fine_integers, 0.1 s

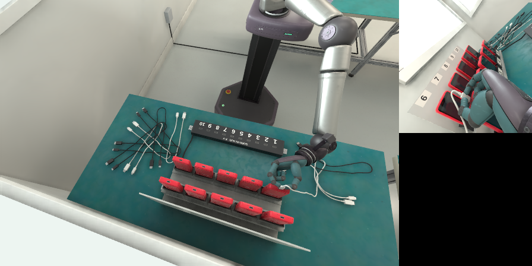R 813 187 156, 100 1 0, 1 -100 -4, 2, tips 18 34 107, 18 56 109, 7 45 63, -10 43 56, -22 42 51. Base. Camera 985 17 754, -41 -21 -89, -35 93 -6
81303,18694,15628,-21990,276,-21970,204,1771,3380,10694,1846,5636,10923,660,4532,6283,-980,4291,5621,-2194,4196,5109,0,0,0

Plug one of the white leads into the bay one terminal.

81276,18677,15440,-22005,284,-21950,0,2011,5419,9450,2294,3672,9509,662,4456,6246,-989,4313,5609,-2162,4199,5115,0,0,0
